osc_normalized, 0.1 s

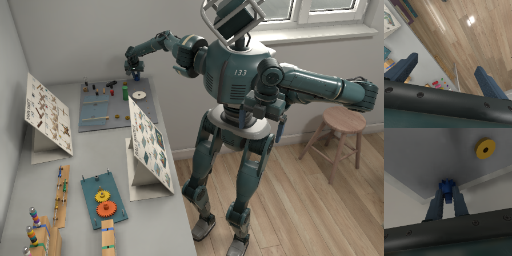R -193 -781 818, -32 -20 -93, 53 -85 0, 19. L 358 260 1247, 0 0 -100, -4 100 0, 110. Base. Camera 1172 555 1932, -65 -43 -63, -57 82 2

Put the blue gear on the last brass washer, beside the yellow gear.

[0.002, -0.001, 0.088, -0.005, 0.012, -0.057, 1.00, 0.000, 0.000, 0.000, 0.000, 0.000, 0.000, -1.00, 0.000, 0.000, 0.000]
